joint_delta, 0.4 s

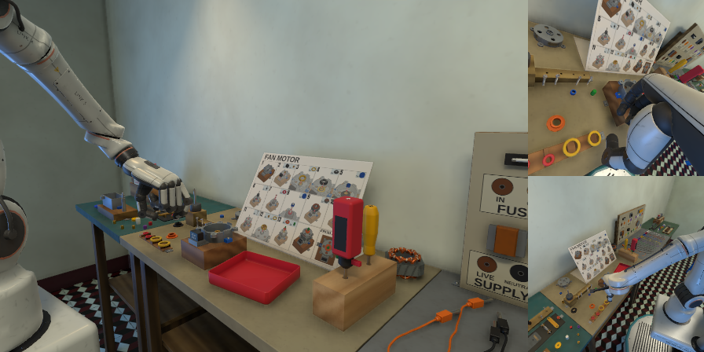R joints -32 2 125 -66 73 94, 496 102 90, 1 -3 -100, 54 -84 4, 25, tips 23 34 156, 24 98 157, 9 62 105, -14 57 94, -30 56 84. Torso joints 399. Base. Camera -56 -627 366, 81 56 -17, 57 -82 -1

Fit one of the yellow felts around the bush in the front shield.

R486541516497458569497t500503498i500499500m500500500r500500499l500500500 B500500500
